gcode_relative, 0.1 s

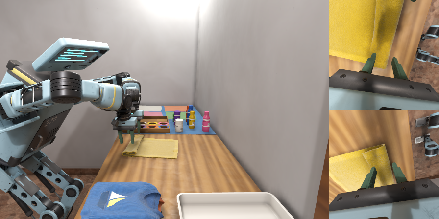R 512 -75 60, 6 12 -99, -100 3 -6, 45. L 515 73 58, 5 -12 -99, -100 1 -6, 45. Base. Camera 764 -1092 455, -7 97 -22, 100 7 2

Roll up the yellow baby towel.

T1 G91 G1 X-5.2 Y0.9 Z0.6
T2 G91 G1 X-5.3 Y0.1 Z0.4
M100 (base) 4.9 0.0 -0.1
